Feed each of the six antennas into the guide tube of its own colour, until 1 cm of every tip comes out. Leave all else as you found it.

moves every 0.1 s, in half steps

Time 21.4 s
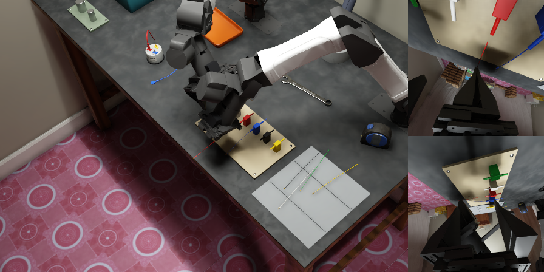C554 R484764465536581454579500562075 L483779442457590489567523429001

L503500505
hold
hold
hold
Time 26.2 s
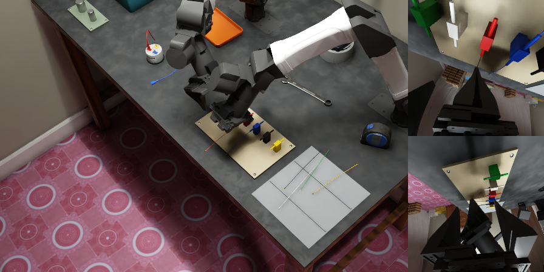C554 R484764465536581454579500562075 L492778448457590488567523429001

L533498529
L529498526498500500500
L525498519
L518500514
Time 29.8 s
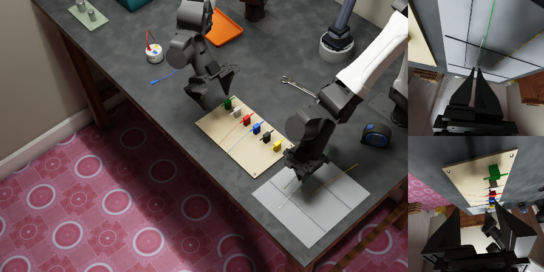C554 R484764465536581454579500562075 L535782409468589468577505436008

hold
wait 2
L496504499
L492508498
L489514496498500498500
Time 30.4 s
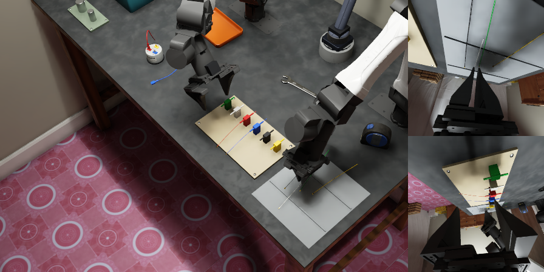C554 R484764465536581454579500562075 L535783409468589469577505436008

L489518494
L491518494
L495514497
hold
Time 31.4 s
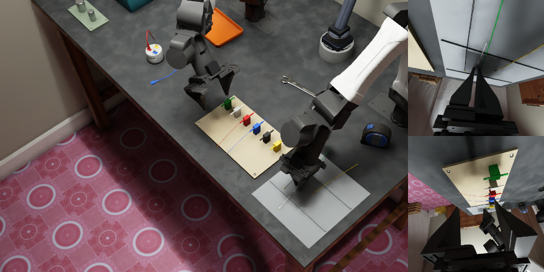C554 R484764465536581454579500562075 L534786408469590468577504436004

hold
hold
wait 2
R495502505 L498490500
R489502514 L496478501
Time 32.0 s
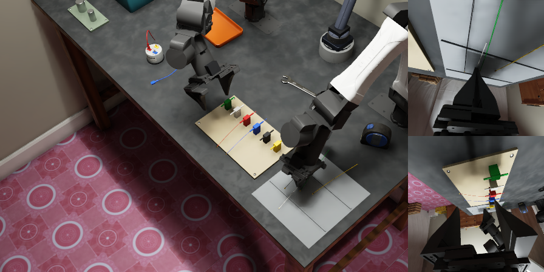C554 R483764465536581454579500561075 L534786408469590468577504436001

R479504524 L489456506500502502500
R471504533502500502500 L477438514502502502500
R473504531 L454430527505504505500
R483502525 L430436543511506506500
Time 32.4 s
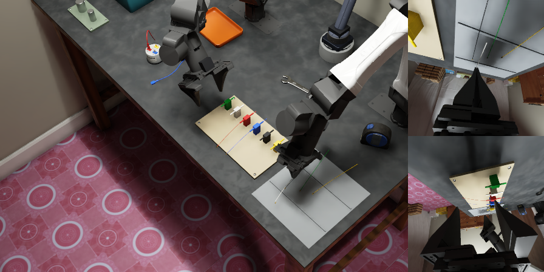C554 R479765470535582454579500561075 L529776411467589470576506435001

R489500514 L409458557513506507500
L397482565513506507500
L395494564513506507500
R502498502 L393492562513506507500
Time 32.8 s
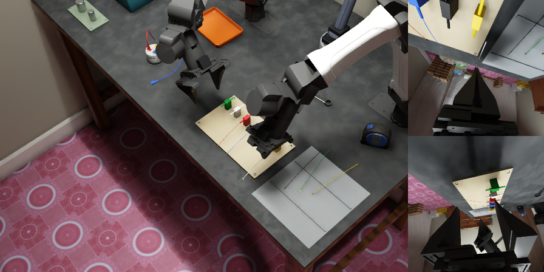C554 R478765472535582455579500561075 L511771421462590478572515433001

L391494565513506507500
L392496568513506507500
L390500569513508507500
L390504567513508507500
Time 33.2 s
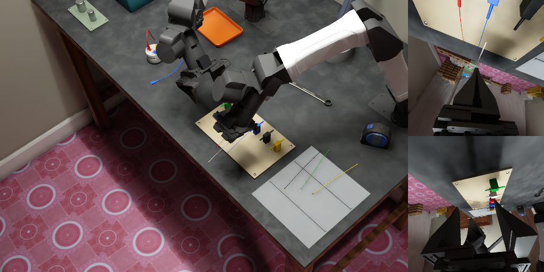C554 R478765472535582455579500561075 L490769434457589488568524431001

L406522560
L428540554
L460546547502500500500
L487538542
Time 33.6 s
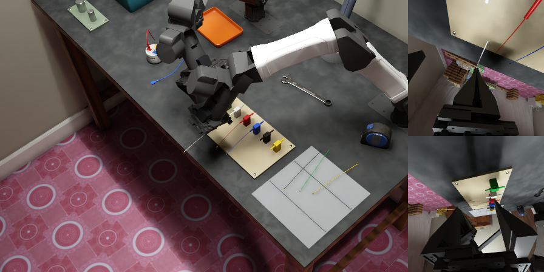C554 R478765472535582455579500561075 L476775444455589492567527431001

L503522533
L512510521
hold
L505498503
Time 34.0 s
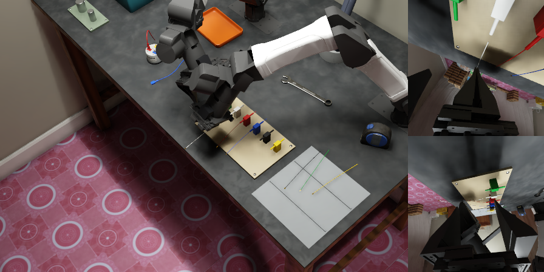C554 R478765472535582455579500561075 L478778449455589492566528430001

hold
hold
hold
hold
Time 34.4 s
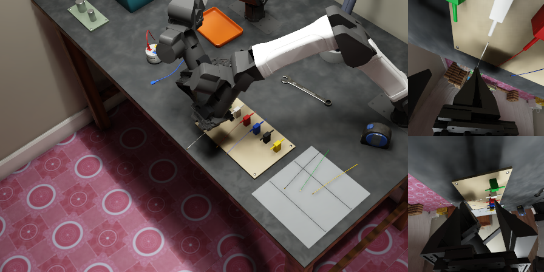C554 R478765472535582455579500561075 L478778449455589492566528430001

hold
hold
hold
hold
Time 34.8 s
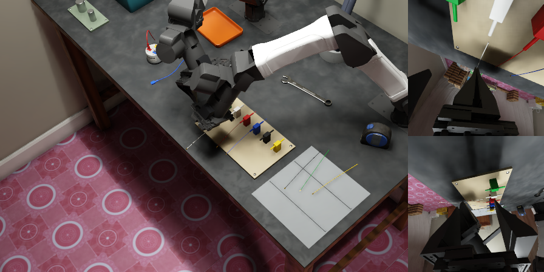C554 R478765472535582455579500561075 L478778449455589492566528430001

hold
hold
hold
hold
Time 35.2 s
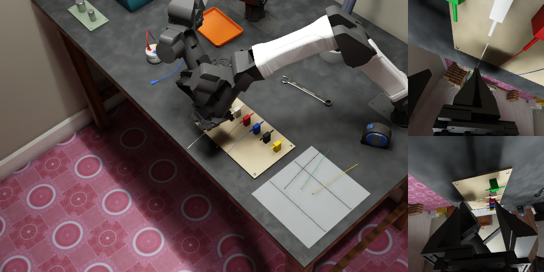C554 R478765472535582455579500561075 L478778449455589492566528430001

hold
hold
hold
hold
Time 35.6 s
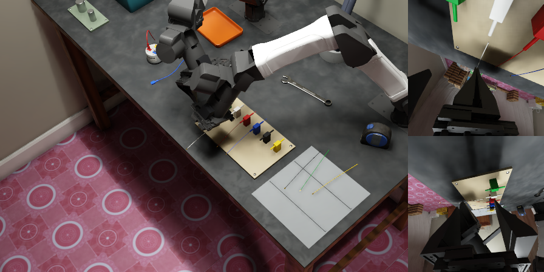C554 R478765472535582455579500561075 L478778449455589492566528430001

hold
hold
hold
hold
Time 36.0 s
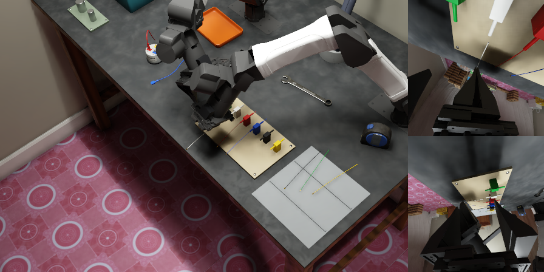C554 R478765472535582455579500561075 L478778449455589492566528430001

L500500502
L499500504
L501502504
L501504504
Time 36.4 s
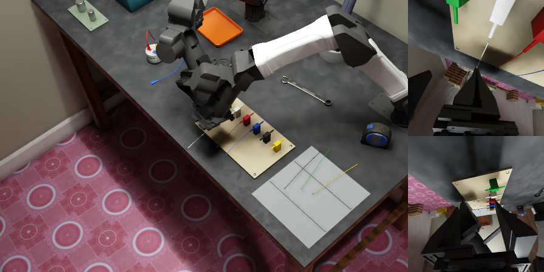C554 R478765472535582455579500561075 L478778450455589492566528431001

hold
hold
hold
hold
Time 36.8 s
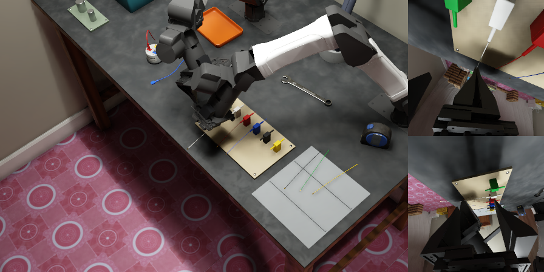C554 R478765472535582455579500561075 L478779450455589492566528431001

hold
hold
hold
hold
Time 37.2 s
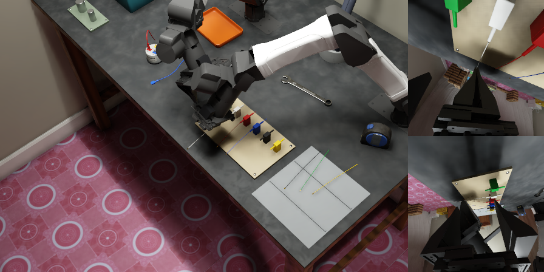C554 R478765472535582455579500561075 L478779450455589492566528431001

hold
L500496502
L502496502
hold
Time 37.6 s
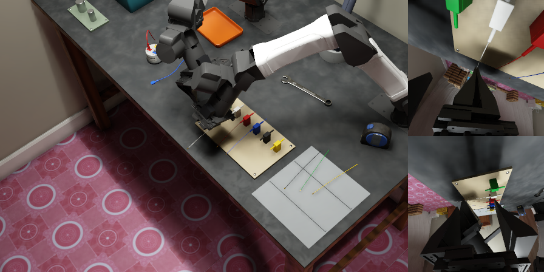C554 R478765472535582455579500561075 L479779450455589492566528431001

hold
L500498500
hold
hold
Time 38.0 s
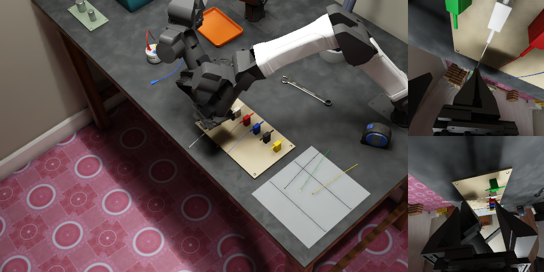C554 R478765472535582455579500561075 L479779450455589492566528431001

hold
hold
L500496502
hold
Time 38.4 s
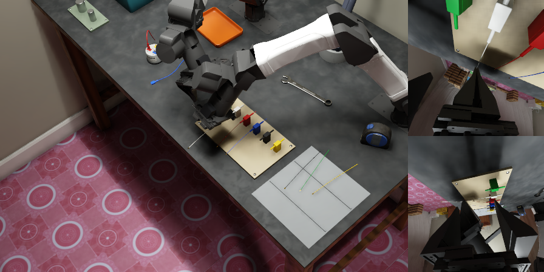C554 R478765472535582455579500561075 L479778451455589492566528431001

L500498502
hold
hold
hold
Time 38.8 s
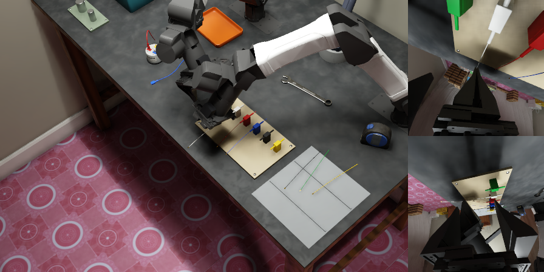C554 R478765472535582455579500561075 L479779451455589492566528431001

L502498502
L505496505
L512498511
L519498516
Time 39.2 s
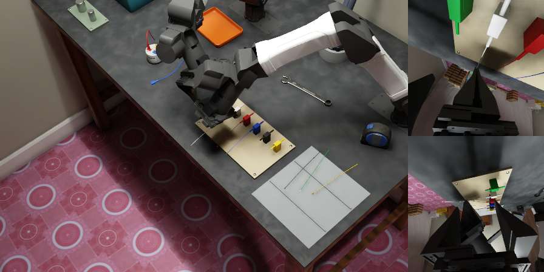C554 R478765472535582455579500561075 L481778452455589492567528431001

L528498522
L532498525
L533498527
L534498525
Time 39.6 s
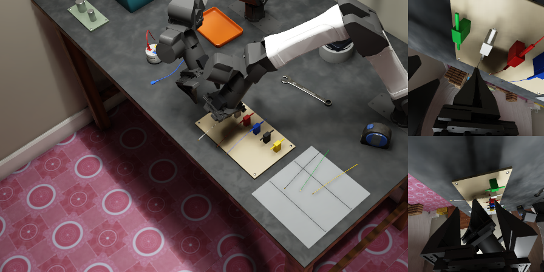C554 R478765472535582455579500561075 L487778457455589492566528431001

L530498523
L525498517
L518500512
L513500509
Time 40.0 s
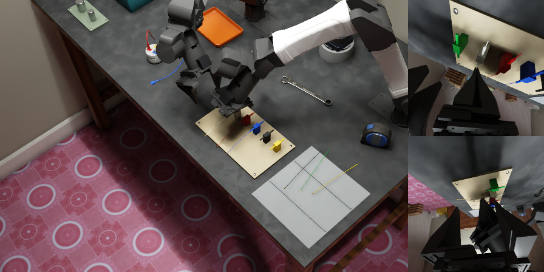C554 R478765472535582455579500561075 L491778460455589492566528431001

hold
L504498503
L502498500500500498500
hold
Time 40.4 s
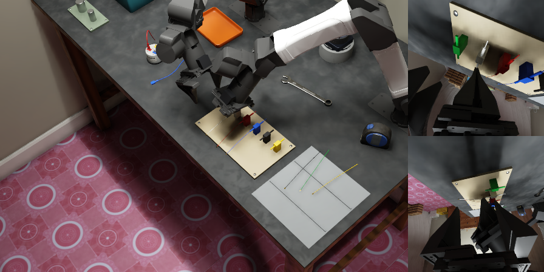C554 R478765472535582455579500561075 L491778460455589492567527431001

hold
L502500502500500500500
hold
hold
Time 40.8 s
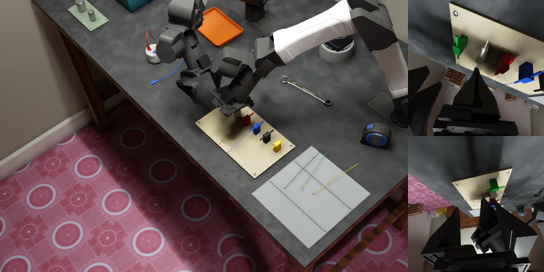C554 R478765472535582455579500561075 L491778460455589491567527431001

hold
hold
hold
hold
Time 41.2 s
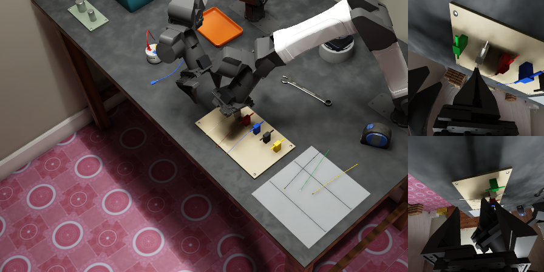C554 R478765472535582455579500561075 L491778460455589492567527431001

hold
hold
L503500505
hold
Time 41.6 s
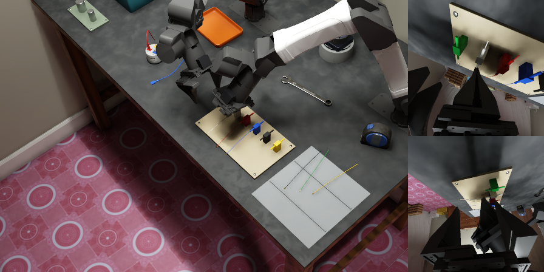C554 R478765472535582455579500561075 L491778460455589491567527431001

L503502505
hold
hold
hold
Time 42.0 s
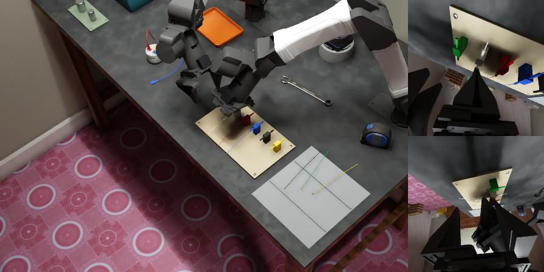C554 R478765472535582455579500561075 L492779460455589491567527430001

hold
hold
hold
hold
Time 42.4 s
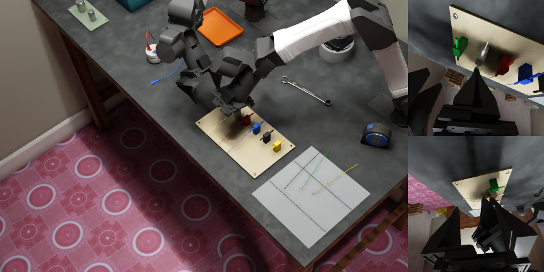C554 R478765472535582455579500561075 L492779460455589491567527430001

hold
hold
L502498500500500500508
hold
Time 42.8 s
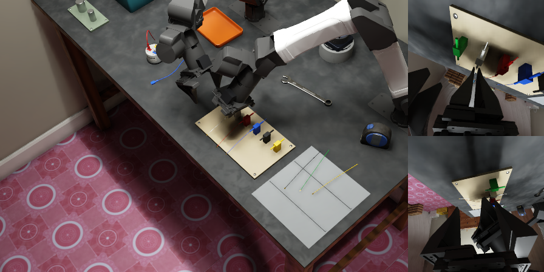C554 R478765472535582455579500561075 L492778460455589491567527430007

L502500502
hold
L504496501
L506488499
